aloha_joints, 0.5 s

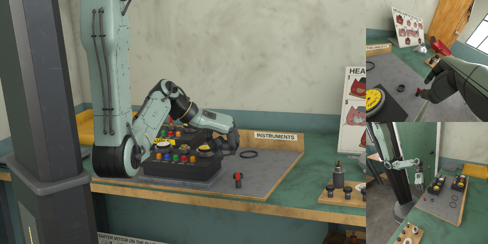R joints -41 -14 119 -42 -84 81, 454 139 132, 26 9 -96, 75 -65 14, 8, tips 19 36 149, 21 75 150, 8 52 90, -13 48 80. Torso joints 815. Base. Camera -476 -1279 747, 47 83 -29, 85 -51 -9
[-0.712, -0.241, 2.084, -0.735, -1.472, 1.421, 0.07, 0.019, 0.036, 0.149, 0.021, 0.075, 0.150, 0.008, 0.052, 0.090, -0.013, 0.048, 0.080, 0.815, 0.000, 0.000, 0.000]

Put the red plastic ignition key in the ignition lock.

[-0.701, -0.224, 2.042, -0.762, -1.576, 1.639, 0.07, 0.020, 0.036, 0.148, 0.021, 0.076, 0.150, 0.008, 0.052, 0.089, -0.013, 0.048, 0.079, 0.815, 0.000, 0.000, 0.000]
